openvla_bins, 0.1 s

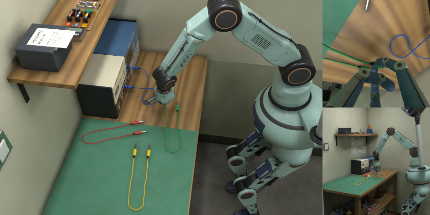R 12 -23 1549, 0 37 93, -5 -93 37, 18, tips 0 29 102, 10 1 143, -12 2 143. Base. Camera 1211, -2 -66 -75

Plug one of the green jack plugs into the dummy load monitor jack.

126 115 137 126 119 115 6 128 128 128 128 128 128 128 128 128 128 128 128
